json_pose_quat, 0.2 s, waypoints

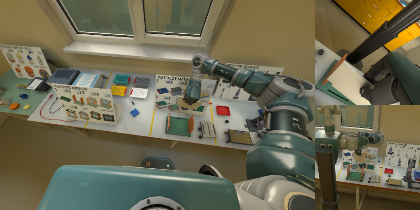R 473 -175 263, 1 6 -100, -100 8 -1, 0, tips 15 38 124, 22 53 126, 4 52 124, -12 49 122, -27 49 110. Base. Head 4 60. Camera 122 1 805, 50 4 -87, 7 -100 0
{"arm": {"position": [0.473, -0.175, 0.263], "rotation": [0.024, -0.680, 0.733, 0.018], "gripper": 0.000, "thumb": [0.015, 0.038, 0.124], "index": [0.022, 0.053, 0.126], "middle": [0.004, 0.052, 0.124], "ring": [-0.012, 0.049, 0.122], "little": [-0.027, 0.049, 0.110]}, "base": [0.000, 0.000, 0.000], "head": [0.071, 1.046]}

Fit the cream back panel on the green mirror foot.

{"arm": {"position": [0.482, -0.152, 0.226], "rotation": [0.025, -0.735, 0.677, 0.017], "thumb": [0.016, 0.052, 0.119], "index": [0.020, 0.043, 0.122], "middle": [0.004, 0.050, 0.123], "ring": [-0.012, 0.047, 0.121], "little": [-0.028, 0.050, 0.110]}}
